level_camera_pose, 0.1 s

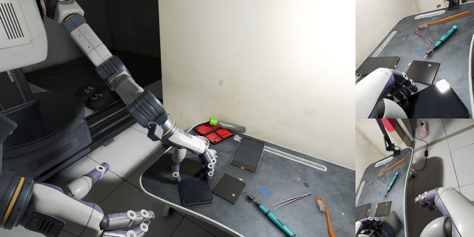R -93 293 231, 44 46 77, 70 35 -62, 96, tips 15 -12 123, 21 106 124, 4 106 125, -13 107 122, -28 104 102. L 40 427 389, 7 97 -24, -99 4 -13, 67, tips 15 -6 124, 21 -88 126, 4 -88 125, -12 -89 122, -27 -88 110. Camera 692, 0 53 85, 100 0 0
R477573308544546577570535438096t500500500i500500500m500500500r500500500l500500500 L510607347507597476401504487067t500500500i500500500m500500500r500500500l500500500

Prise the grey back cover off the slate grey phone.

L510607347507597476401504487040t500486500i500512500m500513500r500513500l499509500
